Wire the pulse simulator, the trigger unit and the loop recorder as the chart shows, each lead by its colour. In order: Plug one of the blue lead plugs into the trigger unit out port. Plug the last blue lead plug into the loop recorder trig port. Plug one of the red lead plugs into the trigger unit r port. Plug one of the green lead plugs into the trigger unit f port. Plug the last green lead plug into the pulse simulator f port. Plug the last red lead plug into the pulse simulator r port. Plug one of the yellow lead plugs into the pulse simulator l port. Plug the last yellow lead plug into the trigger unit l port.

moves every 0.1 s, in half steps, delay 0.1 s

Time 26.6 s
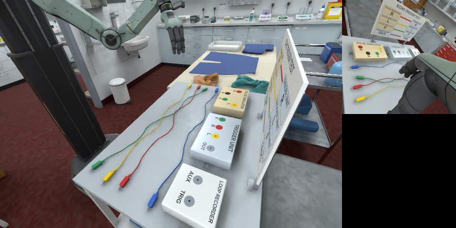C536 R502549460503600500525499403115t519487648i527625649m505626650r484626645e415535475

hold
Rm500498500
Ri497500500m500477498r500488501
Ri495500500m501448482r500451492
Ri493500499m502437455r502431465
Rm502456451r503443438
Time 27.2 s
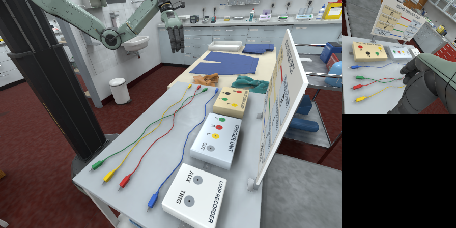C536 R502549460503600500525499403091t519487648i522623649m506570628r483574634e415535475

Rm502482466r504475447
Rm501496487
Rm500498492r500500492
Rm500500495
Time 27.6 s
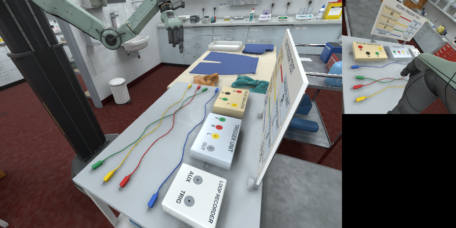C536 R502549460503600500525499403081t520487647i520621650m508553593r487549581e415535475

Rm500500496 B504500500
B514500500
B528500500
B539500499
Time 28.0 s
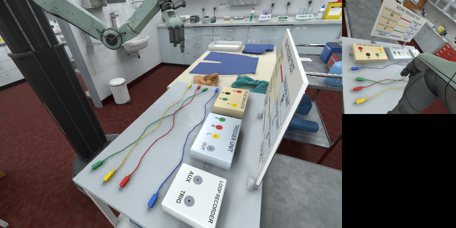C536 R505548459503600500525499403081t520487647i520621650m508553590r487549580e417535474

B547500499
B550500499
B549500499
B543500499
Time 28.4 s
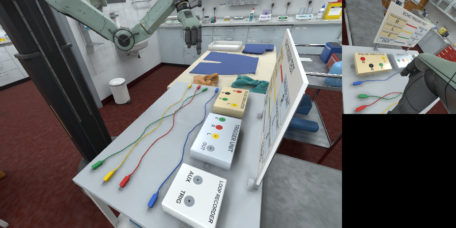C536 R526549447503600500524499403081t520487647i520621650m508553590r487549580e439535462

B534500500
B522500500
hold
hold
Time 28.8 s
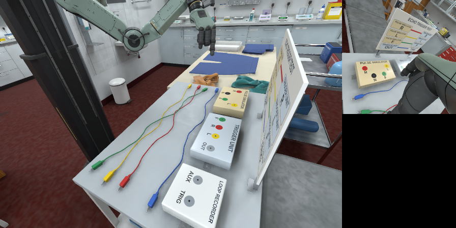C536 R536550442502600500524500403081t520487647i520621650m508553590r487549580e448535457

hold
hold
hold
hold
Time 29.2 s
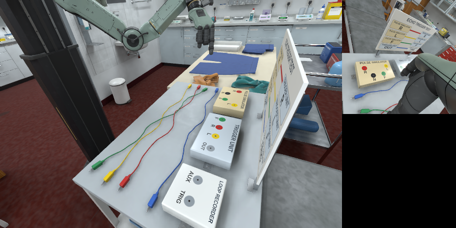C536 R535549442503600500524499403081t520487647i520621650m508553590r487549580e448535458

hold
hold
R498516500503496490500t500502500i500499500
R500536496508490483500t500505501i500495500
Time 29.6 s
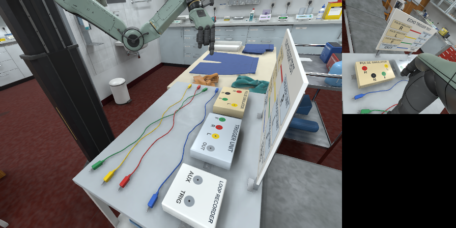C536 R535550442506600501525499403079t520488648i520619650m508553590r487549580e446536457

R499550494513486477500t500508501i500493500
R499556494513484471500t500510501i500495499
R497560494514482469500t500510500i500496498
R497560494516482468500t500510500i500495499
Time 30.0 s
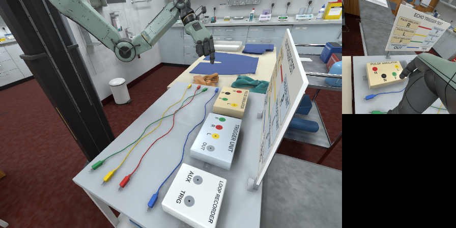C536 R536562441523596512537503407063t520499649i520610650m508553590r487549580e432549452

R499562494516482468500t500510500i500493500
R499564494514482469500t500511500i500491500
R501564494514482467500t500511500i500490500
R505568493516482468500t500510500i500489500
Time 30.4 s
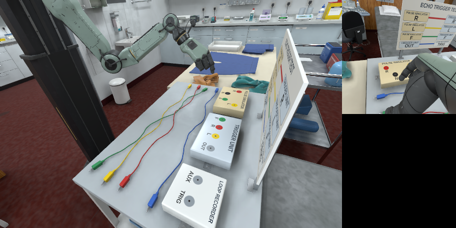C536 R537576441542587527551502414044t520513649i520599650m508553590r487549580e414559446

R512572487516484470500t500510500i500489500
R520578482513486471500t500509500i500489500
R529570479508492481500t500509500i500489500
R533554478t500510500i501489500
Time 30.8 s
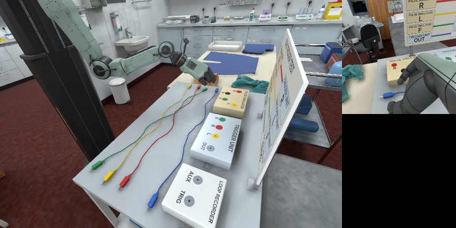C536 R541591438553575540559500420025t520524649i520585650m508552589r487549580e405562443

R526528485t500510500i500494500
Rt500500499
R500502498t500508498i501489498m500500498r500500498
Rt500502500i500498500m500500501r500500499
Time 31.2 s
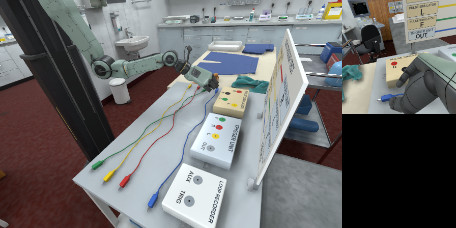C536 R544595436554574540559500419014t520532648i521577650m508552589r487549579e407561442

Rt500503500i500497499m500500501
R502502502t500500501i500505501r500500501
R509512507i500503500
R519526512
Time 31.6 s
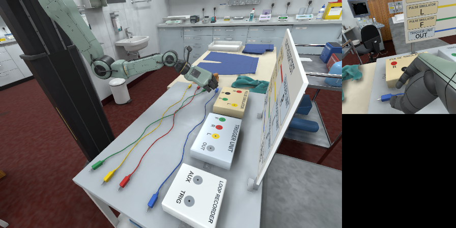C536 R545596437554574540559500419011t520535649i521577650m508552590r487549579e408561442

R524534515
R526536517
R522532517
R517524512500498500500
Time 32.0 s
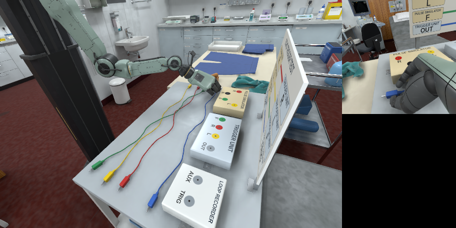C536 R551603440554574540559500419011t520535649i521578650m508552590r487549580e413559443

R505514507500488500500
R498508502500478500500t498499500
R496506500500472500500
R496506500500470502500t496497500
